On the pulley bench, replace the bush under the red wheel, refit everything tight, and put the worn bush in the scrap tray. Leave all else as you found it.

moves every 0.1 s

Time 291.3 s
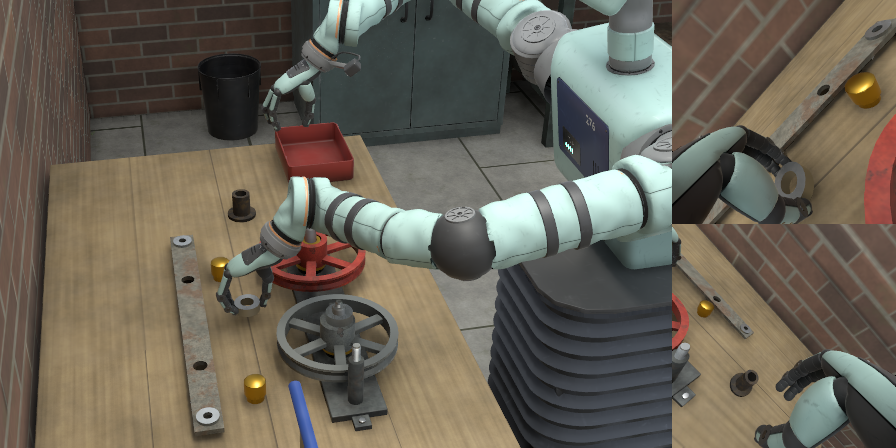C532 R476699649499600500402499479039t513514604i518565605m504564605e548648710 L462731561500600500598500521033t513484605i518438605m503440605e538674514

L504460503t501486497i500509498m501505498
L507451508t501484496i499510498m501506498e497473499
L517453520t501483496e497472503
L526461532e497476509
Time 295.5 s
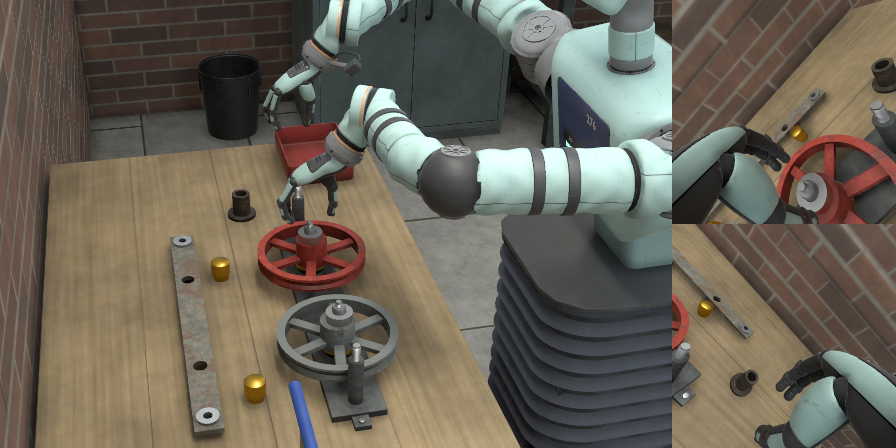C532 R476699649499600500402499479039t513514604i518565605m504564605e548648710 L485711593500600500598500521054t513494605i518428605m503427605e534659527

hold
hold
Lt500502500i499497500m500504499
Lt500507500i498492500m500518492
Lt500512500i496487500m501530477
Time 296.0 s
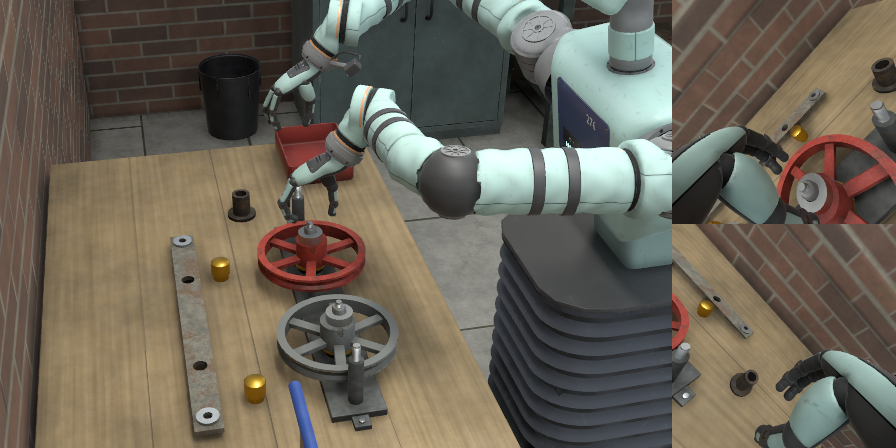C532 R476699649499600500402499479039t513514604i518565605m504564605e548648710 L486711593500600500598500521055t513498605i517423606m503438601e534659526

Lt500514499i496486499m502531466
Lt500510498i497491498m502519466
hold
hold
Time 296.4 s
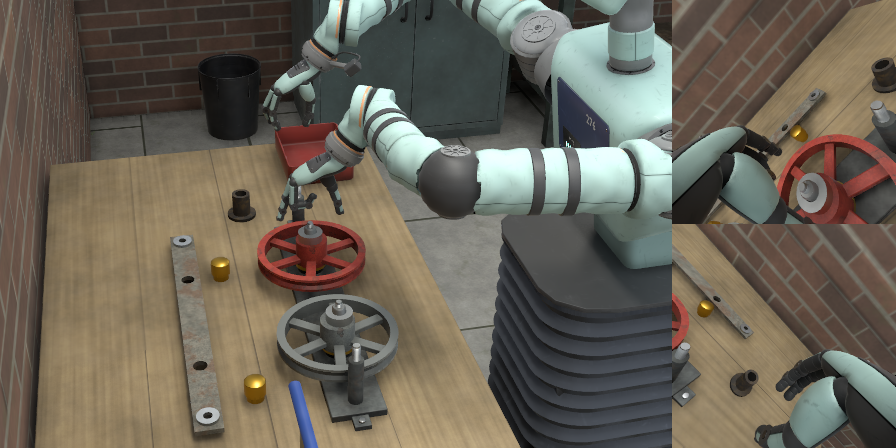C532 R476699649499600500402499479039t513514604i518565605m504564605e548648710 L486711593500600500598500521059t513509603i513411604m505463566e534659526

hold
Lt500501500m500500499
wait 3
Rt500498501i499503501m500497499
Rt500490502i498511501m500483490
Rt500482501i496519500m501476476
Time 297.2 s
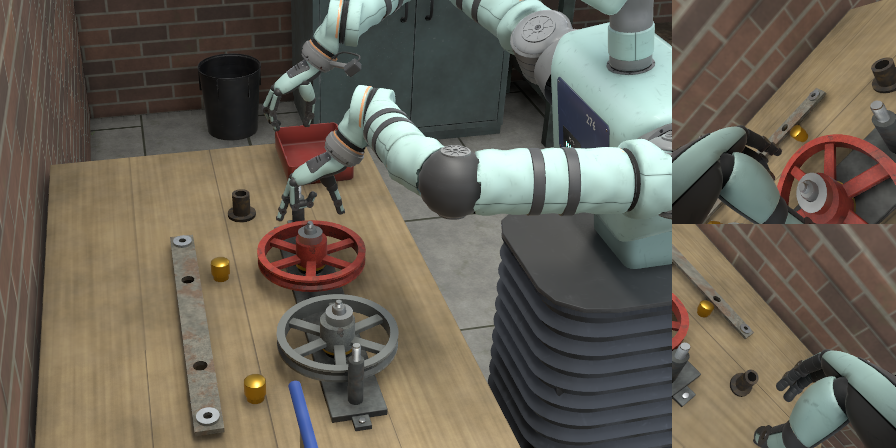C532 R476699649499600500402499479041t513511605i517569606m504560603e548648710 L486711593500600500598500521061t513511603i513411604m505463563e534659526

Rt500479499i496520498m501476464
Rt500484497i497514497m502488468
Rm501495483
Rt500496499m500498494
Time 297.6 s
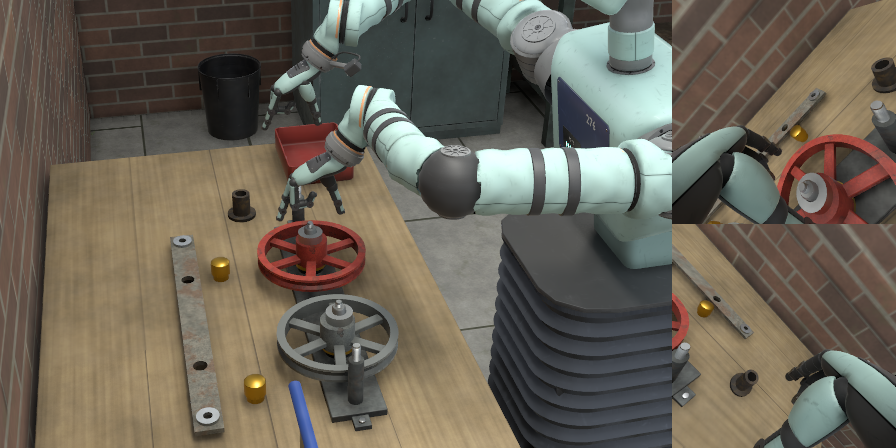C532 R476699649499600500402499479060t513491603i513588604m505537566e548648710 L486711593500600500598500521061t513511603i513411604m505463563e534659526

Rm500500497
hold
Rt500507501i500497501 L501498497t500493501i499503501
Rt500511498i499492501m500500499 L498494489t500489498i499508501
